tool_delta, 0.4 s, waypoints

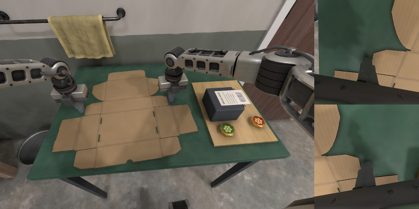R 62 474 434, 0 100 0, 98 0 21, 0. L -324 474 372, 0 100 0, 99 0 10, 0. Base. Head -8 50. Camera 486, 0 76 64, 100 0 0

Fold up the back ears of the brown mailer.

R499493493500512500501 L500506493500512500500 B500500500
